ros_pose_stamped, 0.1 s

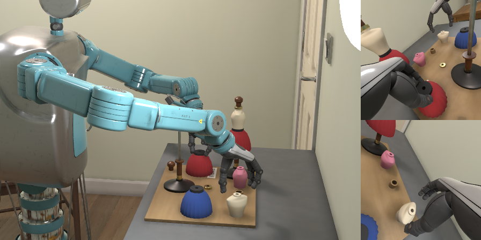R 608 -254 878, -1 0 -100, 90 43 -1, 74, tips 15 2 124, 24 91 125, 7 91 125. L 514 57 864, -16 -26 -95, -85 53 0, 21, tips 15 -21 124, 15 -70 126, 6 -44 74. Base. Camera 453 -1709 1504, 0 96 -29, 100 0 1
right_pose: {position: {x: 0.6077, y: -0.2539, z: 0.8776}, orientation: {x: -0.533, y: -0.846, z: 0.002, w: 0.002}}
right_gripper: {position: 0.0740}
right_thumb: {thumb_x: 0.0152, thumb_y: 0.0024, thumb_z: 0.1243}
right_index: {index_x: 0.0242, index_y: 0.0915, index_z: 0.1251}
right_middle: {middle_x: 0.0065, middle_y: 0.0913, middle_z: 0.1253}
left_pose: {position: {x: 0.5136, y: 0.0573, z: 0.8637}, orientation: {x: 0.479, y: -0.864, z: 0.075, w: 0.137}}
left_gripper: {position: 0.0210}
left_thumb: {thumb_x: 0.0152, thumb_y: -0.0210, thumb_z: 0.1244}
left_index: {index_x: 0.0150, index_y: -0.0704, index_z: 0.1256}
left_middle: {middle_x: 0.0064, middle_y: -0.0436, middle_z: 0.0742}
base: {forward: 0.0000, left: 0.0000, turn_left: 0.000}

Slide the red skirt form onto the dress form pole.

right_gripper: {position: 0.0739}
right_thumb: {thumb_x: 0.0147, thumb_y: 0.0033, thumb_z: 0.1242}
right_index: {index_x: 0.0242, index_y: 0.0917, index_z: 0.1251}
right_middle: {middle_x: 0.0062, middle_y: 0.0911, middle_z: 0.1253}
left_pose: {position: {x: 0.5136, y: 0.0573, z: 0.8641}, orientation: {x: 0.479, y: -0.864, z: 0.075, w: 0.137}}
left_gripper: {position: 0.0044}
left_thumb: {thumb_x: 0.0161, thumb_y: -0.0356, thumb_z: 0.1214}
left_index: {index_x: 0.0170, index_y: -0.0544, index_z: 0.1217}
left_middle: {middle_x: 0.0064, middle_y: -0.0436, middle_z: 0.0718}
base: {forward: -0.0001, left: 0.0002, turn_left: 0.000}
